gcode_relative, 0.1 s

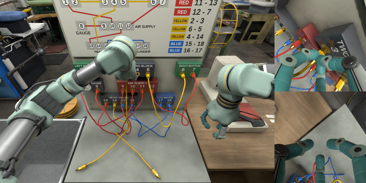R 404 -291 1099, 5 -13 -99, -33 93 -14, 28, tips 0 -22 147, 19 11 147, -19 11 147. L 625 48 1193, 66 1 -75, 75 2 66, 0, tips 0 0 140, 11 -5 146, -11 -5 145. Base. Head 0 40. Camera 109 -2 1535, 76 0 -65, 0 -100 0

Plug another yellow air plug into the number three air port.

T1 G91 G1 X0.0 Y0.0 Z0.0 A0.0 B0.0 C0.0 S27.7
T2 G91 G1 X0.9 Y0.3 Z0.5 A0.0 B-3.8 C-0.1 S24.4
